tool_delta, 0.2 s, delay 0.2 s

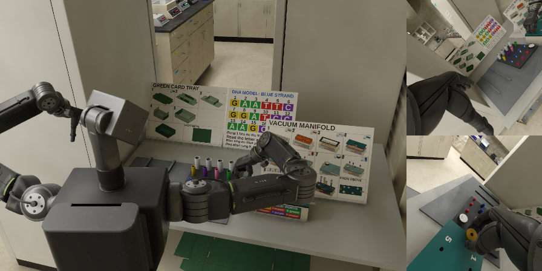R 117 869 1138, -2 100 -2, -95 -1 31, 18, tips 12 24 104, 21 55 106, 5 53 105, -8 34 51, -17 30 49. L -446 606 1095, 0 100 0, -46 0 -89, 81, tips 13 10 103, 18 -89 104, 3 -90 105, -11 -90 102, -24 -88 86. Base. Camera 1780, -2 50 86, 100 4 0

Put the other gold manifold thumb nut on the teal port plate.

R500499504500497559485t502512496i499494499m500495498r500500500l501500500 L500500500500500500500 B500500500
